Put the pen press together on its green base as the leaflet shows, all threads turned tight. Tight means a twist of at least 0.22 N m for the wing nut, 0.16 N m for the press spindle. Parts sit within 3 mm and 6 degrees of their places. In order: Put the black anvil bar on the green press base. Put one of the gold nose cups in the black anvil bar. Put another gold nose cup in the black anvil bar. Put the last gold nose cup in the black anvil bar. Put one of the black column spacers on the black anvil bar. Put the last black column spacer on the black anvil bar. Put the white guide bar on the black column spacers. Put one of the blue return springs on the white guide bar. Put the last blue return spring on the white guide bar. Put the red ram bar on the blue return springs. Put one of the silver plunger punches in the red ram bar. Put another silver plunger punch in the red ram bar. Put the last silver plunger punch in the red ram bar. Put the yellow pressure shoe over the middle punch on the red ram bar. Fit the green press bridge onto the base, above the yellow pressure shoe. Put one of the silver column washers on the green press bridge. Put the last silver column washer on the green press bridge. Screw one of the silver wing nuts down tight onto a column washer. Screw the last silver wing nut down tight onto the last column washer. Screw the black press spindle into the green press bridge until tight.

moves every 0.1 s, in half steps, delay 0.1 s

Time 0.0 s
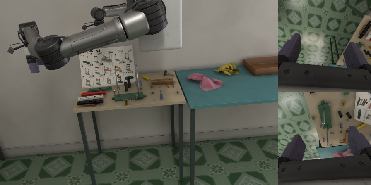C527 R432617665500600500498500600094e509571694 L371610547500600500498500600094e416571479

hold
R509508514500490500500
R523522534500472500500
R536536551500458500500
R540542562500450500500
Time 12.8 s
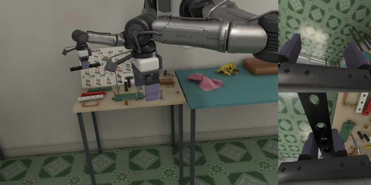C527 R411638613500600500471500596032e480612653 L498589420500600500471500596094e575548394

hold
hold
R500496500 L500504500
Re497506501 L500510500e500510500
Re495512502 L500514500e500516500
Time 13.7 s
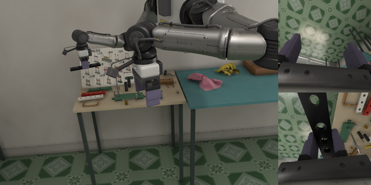C527 R411637613500600500471500596032e478616653 L498595420500600500471500596094e576553394

Re487524500 L498534499e500536500
Re486526501 L500538500e500538500
Re483522507 L500540500e500540500
Re483512516 L499542502e500542500
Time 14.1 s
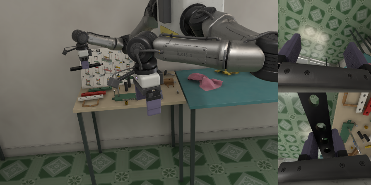C527 R411637613500600500471500596032e475621654 L498603420500600500471500596094e576561394

Re482504522 L499544502e500542500
R497494501e481500524 L500546500e500542500
Re482500522 L500546500e500542500
Re483500520 L498544499e500542500
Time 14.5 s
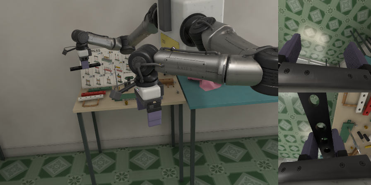C527 R411637613500600500471500596032e472622659 L498612420500600500471500596094e576570394

R500498500e485500519 L498544499e500542500
Re486502518 L500542500e500542500
Re485504515 L500540500e500542500
Re486506513 L500538500e500542500
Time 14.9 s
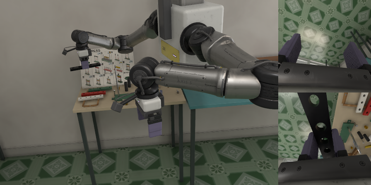C527 R411637613500600500471500596032e469622661 L498620420500600500471500596094e576577394

R499498502e485508510 L499534502e500542500
Re488506510 L499530502e500538500
Re490504506 L500528500e500530500
Re493502505 L500524500e500524500
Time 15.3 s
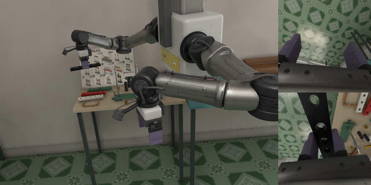C527 R411637613500600500471500596032e466624664 L498627420500600500471500596094e576586394

Re494502503 L500520500e500518500
R500500500 L498514499e500514500
L498508499e500508500
hold
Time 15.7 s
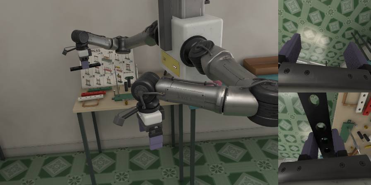C527 R411638613500600500471500596032e465625665 L498631420500600500471500596094e576590394

L499502502
hold
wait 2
L500498500
Re501490503 L500492500e500492500
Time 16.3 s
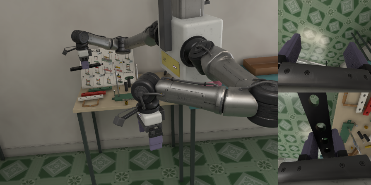C527 R411638613500600500471500596032e465625665 L498631420500600500471500596094e576590394

Re504482505 L500484500e500482500
R497500501e507478504 L498476499e500474500
Re510478503 L500470500e500468500
R500500500e510474503 L500466500e500464500
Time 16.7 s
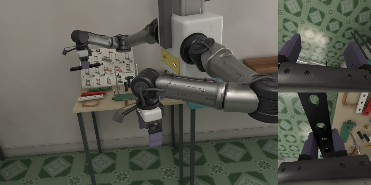C527 R411638613500600500471500596032e467621665 L498626420500600500471500596094e576585394

Re510472503 L500462500e500460500
Re510472503 L500462500e500460500
R500496500e508474502 L498464499e500462500
R500496500e508476502 L499468502e500468500
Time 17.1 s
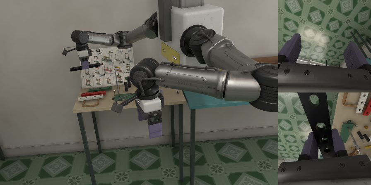C527 R411638613500600500471500596032e468616666 L498619420500600500471500596094e576579394

Re506480501 L499474502e500474500
L500482500e500482500
R500496500 L500490500e500490500
hold
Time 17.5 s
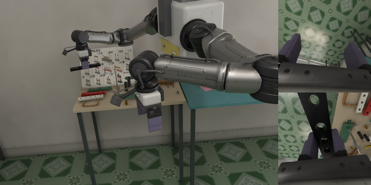C527 R411638613500600500471500596032e470612666 L498614420500600500471500596094e576573394

hold
R501496503500496500500
R512498511500480500500e512470524
R525502522499464502500e523450542
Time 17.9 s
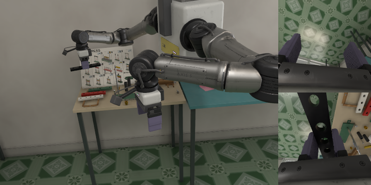C527 R411638613500600500469500595032e470612666 L498614420500600500471500596094e576573394

R532504533499452502500
R537504533500446500500
R537502533500444500500
R537504533499444502500 L498500499
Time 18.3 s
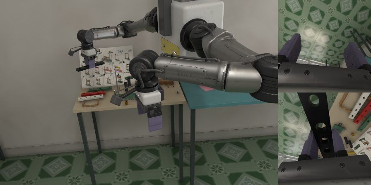C527 R419639620499600499433500574032e478599677 L498614420500600500471500596094e576573394

R537504533501446503500
R537504533501446503500
R535504532500444500500
R537504533500444500500
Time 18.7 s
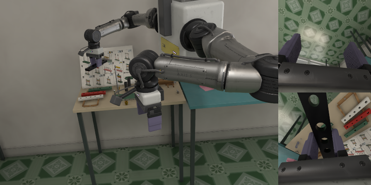C527 R427641627498600499409499541032e486583684 L498614420500600500471500596094e576573394

R537504533499446502500
R539502534499446502500
R536502535500444500500
R537504533500444500500
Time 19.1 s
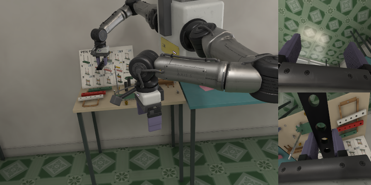C527 R435643634498600497400498501032e490562686 L498614420500600500471500596094e576573394

R537504533499444502500
R537504533501446503500
R536504535501446503500
R537504533500444500500
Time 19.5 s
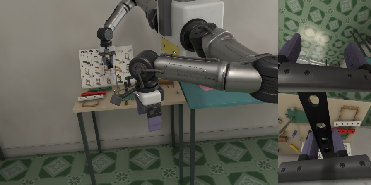C527 R443644641497600496408496461032e494548684 L498614420500600500471500596094e576573394

R538504531500444500500
R537504533499444502500
R537504533499444502500
R537504533501444503500
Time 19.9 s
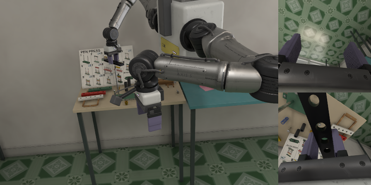C527 R451646648498600495432495427032e497540683 L498614420500600500471500596094e576573394

R537504533502446501500
R537504533500446500500
R537504533500444500500
R537504533499444502500
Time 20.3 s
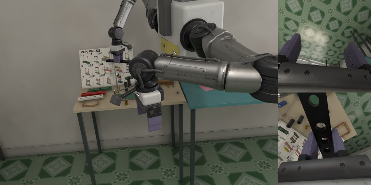C527 R459647655499600495466495406032e500534681 L498614420500600500471500596094e576573394

R538506531499446502500
R534508529502452501500
R521516520502468501500e489498494
R511522510500484500500e480508499
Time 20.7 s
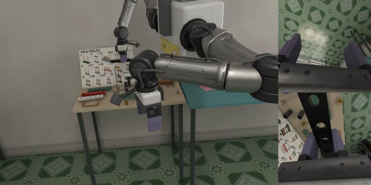C527 R466650661500600495499495400032e501532680 L498614420500600500471500596094e576573394

R504516502
R502504501500498500500
hold
hold
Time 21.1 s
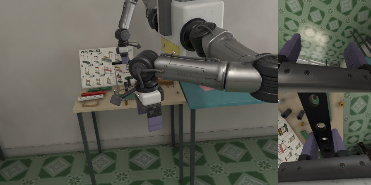C527 R466652661500600495502495400032e499533680 L498614420500600500471500596094e576573394

hold
hold
hold
R497496501
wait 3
R502506501
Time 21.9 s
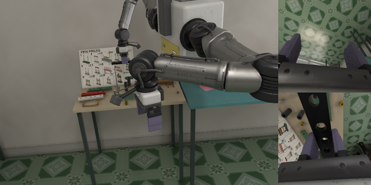C527 R466652661500600495502495400032e499533680 L498614420500600500471500596094e576573394

R502514501500498500500
R502526501
R499534502
R500540500
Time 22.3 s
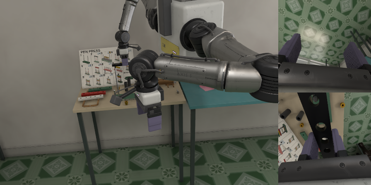C527 R466658661500600495503495400032e497538682 L498614420500600500471500596094e576573394

R500538500
R500524500
hold
hold
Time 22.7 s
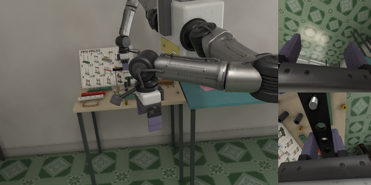C527 R466664661500600495503495400032e496544684 L498614420500600500471500596094e576573394

hold
R500528500
R499562502
R499586502
R499594502
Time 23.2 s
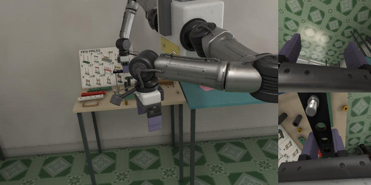C527 R466672661500600495502495400032e494555686 L498614420500600500471500596094e576573394

R501598503
R501598503
R499594502
R499590502
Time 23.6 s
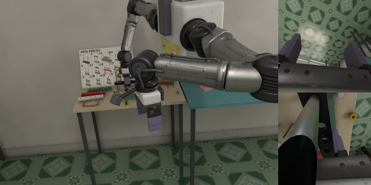C527 R466694661501600495502495400032e492577687 L498614420500600500471500596094e576573394

R499572502
R501554503
R499534502
R501524503
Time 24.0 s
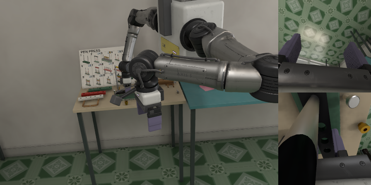C527 R466709661500600495502495400032e492589686 L498614420500600500471500596094e576573394

R499518502
R499518502
R499510502
hold
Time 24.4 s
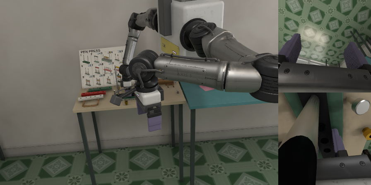C527 R466713661500600495502495400032e492593685 L498614420500600500471500596094e576573394

hold
R499496502
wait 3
R499500502500500500510
R499500502500500500509
hold
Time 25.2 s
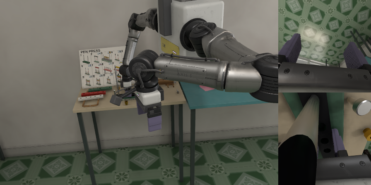C527 R466713661500600495502495400032e492593685 L498614420500600500471500596094e576573394

hold
hold
R501500498
R501494498
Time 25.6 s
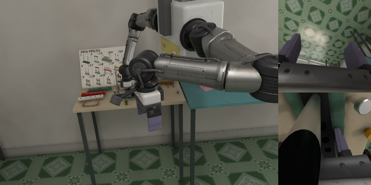C527 R466713661500600495502495400041e492593685 L498614420500600500471500596094e576573394

R502476501
R501464503
R499466502
R500478500
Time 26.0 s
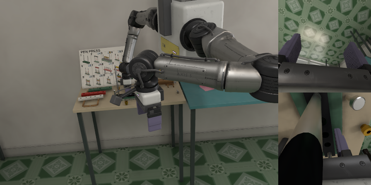C527 R466708662500600495503495400041e492589686 L498614420500600500471500596094e576573394

R500490500
hold
R500500500
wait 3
L500502500
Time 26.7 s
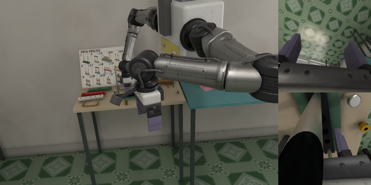C527 R466706662500600495502495400041e492586687 L498614420500600500471500596094e576573394

R500498500e499498502 L500506500e500506500
Re499498502 L500514500e500514500
Re501500503 L500518500e500520500
Re501500503 L500524500e500524500
